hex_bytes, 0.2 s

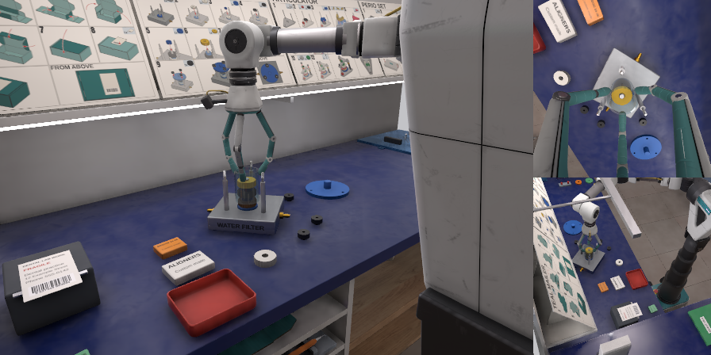R -53 282 803, 0 100 0, 19 0 98, 53, tips 0 -32 199, 29 17 199, -29 18 199. Base. Camera 408, -1 35 94, 100 2 0

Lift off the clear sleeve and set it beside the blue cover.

7FC8015DC800800800C79800800800800800800800800800800800800
